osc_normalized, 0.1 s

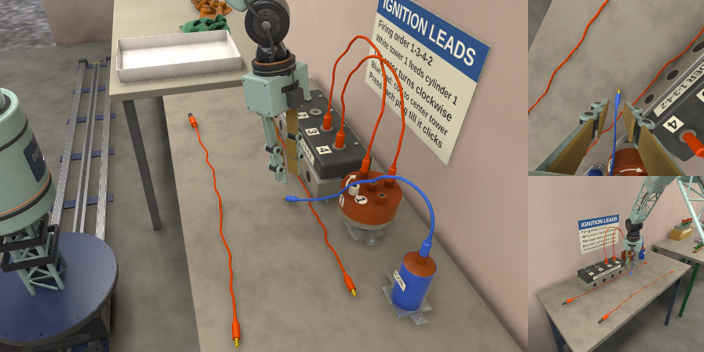R 788 -420 108, 10 -16 -98, 87 50 1, 33. Camera 539 -1132 712, 20 74 -64, 97 -26 0

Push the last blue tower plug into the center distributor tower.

[0.010, -0.007, -0.039, 0.007, 0.009, -0.005, 0.62]
